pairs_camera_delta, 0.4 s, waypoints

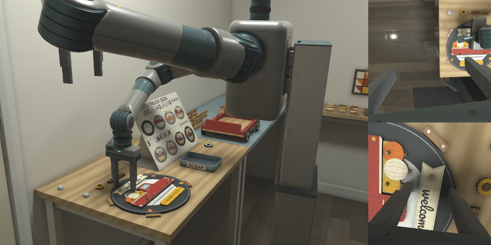R -226 242 1278, -2 95 30, -89 -15 43, 68. L -284 -134 956, -2 96 29, 35 -27 90, 128. Base. Camera 636, 2 -96 -29

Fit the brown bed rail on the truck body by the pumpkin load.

R: position x=-8 y=-53 z=+3 rotation rx=-0.4 ry=+14.8 rz=+4.7 | L: position x=+0 y=+0 z=+0 | base forward=+0 left=+0 turn_left=+0.0
